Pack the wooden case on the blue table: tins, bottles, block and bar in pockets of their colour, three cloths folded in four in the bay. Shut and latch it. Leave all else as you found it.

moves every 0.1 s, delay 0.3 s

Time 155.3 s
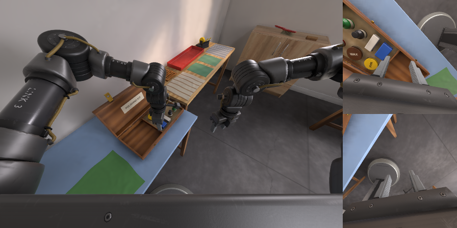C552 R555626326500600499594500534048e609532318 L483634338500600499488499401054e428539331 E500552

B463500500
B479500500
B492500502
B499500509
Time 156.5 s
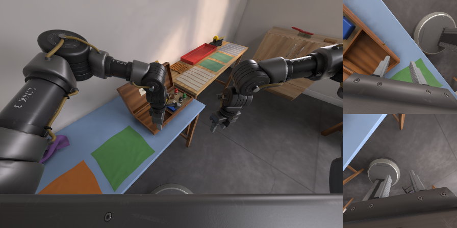C552 R554626327500600500594500534048e606532322 L483634338500600500488500401054e425539330 E500552

R499499499 B494500584
B494500583
B495500582
B495500577
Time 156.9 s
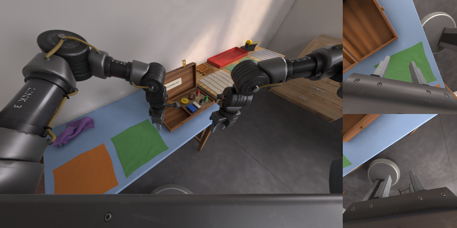C552 R554626327500600500594500534048e606532322 L482634338500600500488500401054e424539329 E500552

B495500571
B496500564
B496500555
R501500499 L501500499 B497500544
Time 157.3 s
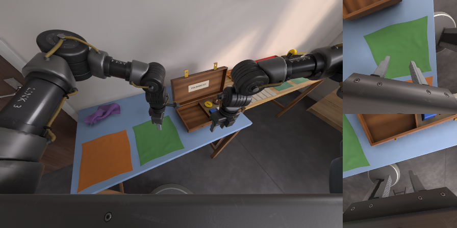C552 R554626327500600500594500534048e606532321 L483634338500600500488500401054e425539330 E500552

B497500533
B499500521
L502500500
R502500499
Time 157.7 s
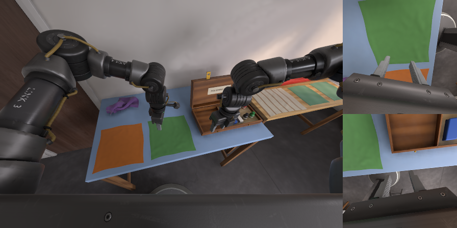C552 R554626327500600500594500534048e609532319 L483634338500600500488500401054e428539332 E500552

hold
R501500500
hold
hold
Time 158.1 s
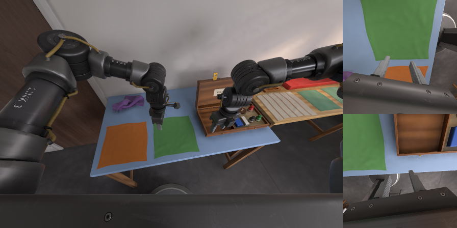C552 R554626327500600500594500534048e609532319 L483634338500600500488500401054e428539332 E500552

hold
hold
hold
R499500502500497500500 L499501500500499500500
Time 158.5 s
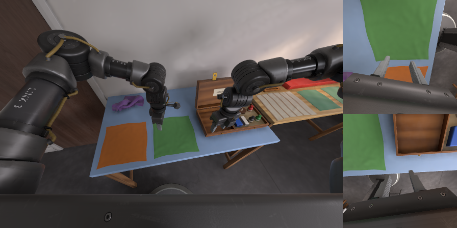C552 R555626327500600500594500534048e609532319 L483634338500600500488500401054e428539332 E500552

R497500505500493500500 L498503500500498500500
R494501508500489500500 L497506500500497500500
R493501511500486500503 L497508500500496500500
R491502512500483500500 L497510500500495500500
